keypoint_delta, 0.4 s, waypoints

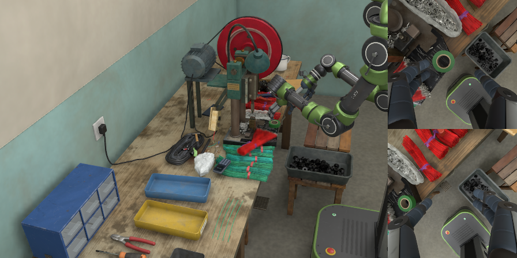R 494 994 1889, -30 93 23, 84 14 52, 78, tips 0 -48 146, 12 47 147, -12 47 147. L 374 1016 1774, -11 94 32, 95 0 31, 86, tips 0 52 146, 12 -51 147, -12 -51 147. Camera 1085, -3 52 85, 100 6 0

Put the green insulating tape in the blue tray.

R500500499515502510486497492t500509500i500491500m500491500 L476533502489495507503495514t500496500i500504500m500504500
